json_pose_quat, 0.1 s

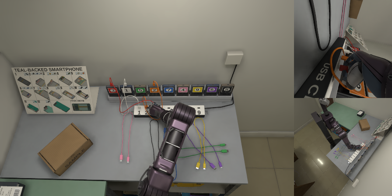R 221 -647 49, 29 -82 -50, 96 25 15, 0, tips 10 34 88, 14 57 92, 6 38 53, -9 36 47, -19 35 43. Base. Camera -31 -23 1240, 22 -47 -85, -95 -30 -8
{"arm": {"position": [0.221, -0.647, 0.049], "rotation": [0.434, 0.556, 0.663, -0.252], "gripper": 0.000, "thumb": [0.010, 0.034, 0.088], "index": [0.014, 0.057, 0.092], "middle": [0.006, 0.038, 0.053], "ring": [-0.009, 0.036, 0.047], "little": [-0.019, 0.035, 0.043]}, "base": [0.000, 0.000, 0.000]}

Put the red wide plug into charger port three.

{"arm": {"position": [0.220, -0.646, 0.040], "rotation": [0.426, 0.563, 0.661, -0.255], "thumb": [0.020, 0.058, 0.067], "index": [0.023, 0.022, 0.064], "middle": [0.006, 0.038, 0.054], "ring": [-0.009, 0.035, 0.047], "little": [-0.018, 0.035, 0.044]}}
